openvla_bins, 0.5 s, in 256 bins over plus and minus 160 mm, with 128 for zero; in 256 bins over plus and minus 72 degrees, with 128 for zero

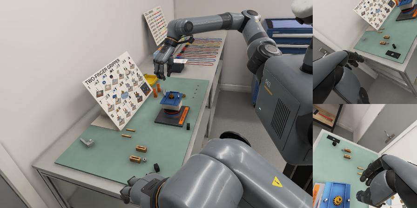R 44 -136 932, 9 83 56, -74 43 -52, 21, tips 17 28 124, 25 66 125, 6 66 124, -13 40 67. L 7 223 403, 9 83 55, 66 37 -66, 96, tips 17 22 117, 30 -115 118, 6 -116 119, -19 -116 116. Base. Camera 660, -9 -83 -55

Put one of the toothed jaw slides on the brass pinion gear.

128 128 128 128 128 128 58 128 128 128 128 128 128 128 128 128 128 128 128 128 128 128 128 128 128 255 128 128 128 128 128 128 128 128 128 128 128 128 128 128 157
